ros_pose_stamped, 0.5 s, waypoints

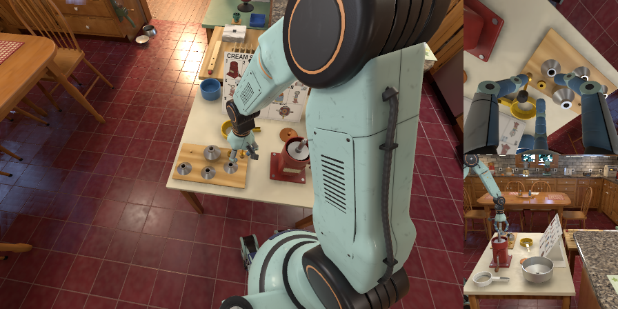R 383 114 150, 0 -1 -100, 18 98 -1, 50, tips 0 -33 147, 29 17 147, -29 17 146. Base. Camera 36 200 795, 47 -7 -88, -15 -99 0
pose: {position: {x: 0.3830, y: 0.1140, z: 0.1497}, orientation: {x: -0.092, y: -0.996, z: 0.003, w: 0.001}}
gripper: {position: 0.0504}
thumb: {thumb_x: 0.0000, thumb_y: -0.0326, thumb_z: 0.1466}
index: {index_x: 0.0290, index_y: 0.0169, index_z: 0.1469}
middle: {middle_x: -0.0289, middle_y: 0.0166, middle_z: 0.1463}
base: {forward: 0.0000, left: 0.0000, turn_left: 0.000}

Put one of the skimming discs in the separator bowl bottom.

pose: {position: {x: 0.3889, y: 0.1512, z: 0.0788}, orientation: {x: -0.002, y: -1.000, z: -0.002, w: 0.002}}
thumb: {thumb_x: 0.0000, thumb_y: -0.0327, thumb_z: 0.1458}
index: {index_x: 0.0292, index_y: 0.0169, index_z: 0.1469}
middle: {middle_x: -0.0295, middle_y: 0.0170, middle_z: 0.1464}
